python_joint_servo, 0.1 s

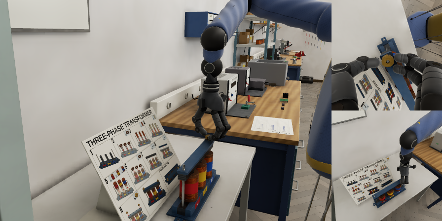R joints 108 24 -115 131 -66 2 31, 533 -51 167, -1 0 -100, -95 31 1, 30, tips 0 -27 159, 15 25 160, -15 26 161. Torso joints 793. Base. Camera 64 910 551, 55 -79 -26, -82 -57 1
arm.servo_j([1.889, 0.426, -2.011, 2.285, -1.157, 0.031, 0.545])
arm.gripper.move(0.030)
arm.move_thumb(0.000, -0.027, 0.159)
arm.move_index(0.015, 0.025, 0.160)
arm.move_middle(-0.015, 0.026, 0.161)
torso.move(0.793)
base.move(0.000, 0.000, 0.000)

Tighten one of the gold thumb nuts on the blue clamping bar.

arm.servo_j([1.904, 0.420, -2.031, 2.285, -1.134, 0.034, 0.119])
arm.move_middle(-0.015, 0.025, 0.161)
